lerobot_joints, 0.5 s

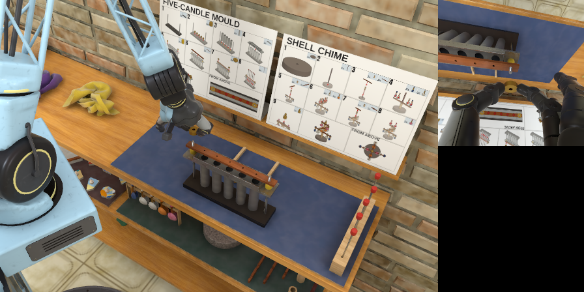R joints -29 22 -23 144 -61 -19 -48, 555 104 241, 38 20 -90, -49 87 -1, 23, tips 0 -24 175, 30 94 176, 0 22 177, -30 95 176. Torso joints 594. Camera 79 -702 1078, 42 58 -70, 82 -57 1
{"j1.pos": -28.5, "j2.pos": 22.2, "j3.pos": -23.2, "j4.pos": 144.0, "j5.pos": -60.6, "j6.pos": -19.1, "j7.pos": -47.8, "grip.pos": 15, "thumb_x.pos": 0.0, "thumb_y.pos": -24.3, "thumb_z.pos": 175.4, "index_x.pos": 30.3, "index_y.pos": 94.3, "index_z.pos": 175.9, "middle_x.pos": 0.0, "middle_y.pos": 21.6, "middle_z.pos": 177.4, "ring_x.pos": -30.3, "ring_y.pos": 95.1, "ring_z.pos": 176.0, "t1.pos": 594.5}

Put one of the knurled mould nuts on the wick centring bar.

{"j1.pos": -28.1, "j2.pos": 23.3, "j3.pos": -24.2, "j4.pos": 145.0, "j5.pos": -59.7, "j6.pos": -21.1, "j7.pos": -50.4, "grip.pos": 5, "thumb_x.pos": 0.0, "thumb_y.pos": -14.8, "thumb_z.pos": 172.5, "index_x.pos": 30.3, "index_y.pos": 94.5, "index_z.pos": 175.8, "middle_x.pos": 0.0, "middle_y.pos": 7.6, "middle_z.pos": 172.4, "ring_x.pos": -30.3, "ring_y.pos": 94.9, "ring_z.pos": 176.1, "t1.pos": 594.6}
